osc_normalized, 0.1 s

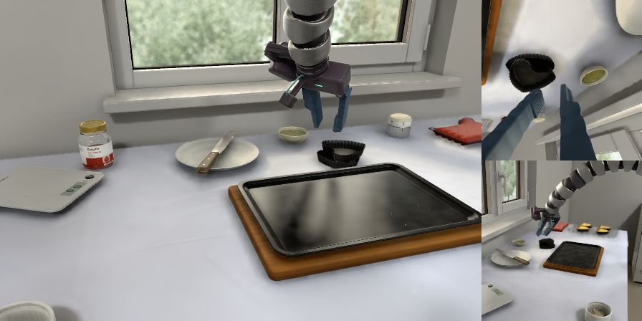R 823 142 100, 58 -19 -79, 42 90 9, 36. Camera -72 229 370, 91 11 -39, 12 -99 -1

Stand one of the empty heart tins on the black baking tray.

[0.015, -0.007, -0.015, -0.003, 0.004, 0.000, -0.31]
